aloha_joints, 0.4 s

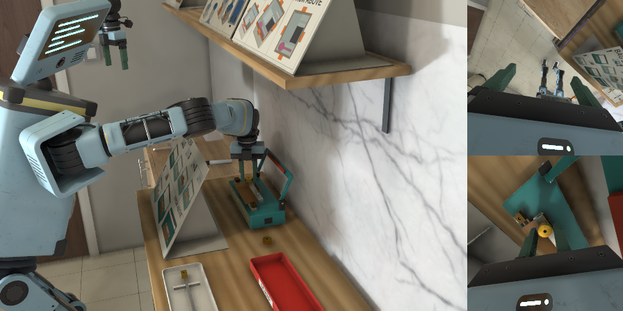R joints 125 30 -124 62 -67 70 164, 629 -295 96, 0 0 -100, 66 -75 0, 31. L joints 148 34 -85 86 -61 115 -120, 451 192 455, 0 0 -100, 0 -100 0, 110. Torso joints 437. Base. Camera -401 -1426 799, 60 70 -38, 74 -67 -5
[2.583, 0.600, -1.485, 1.509, -1.056, 2.004, -2.095, 1.00, 2.175, 0.522, -2.168, 1.088, -1.162, 1.228, 2.861, 0.28, 0.437, 0.000, 0.000, 0.000]

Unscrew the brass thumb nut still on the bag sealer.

[2.583, 0.600, -1.485, 1.509, -1.056, 2.004, -2.095, 1.00, 2.175, 0.523, -2.169, 1.089, -1.162, 1.226, 2.865, 0.00, 0.437, 0.000, 0.000, 0.000]
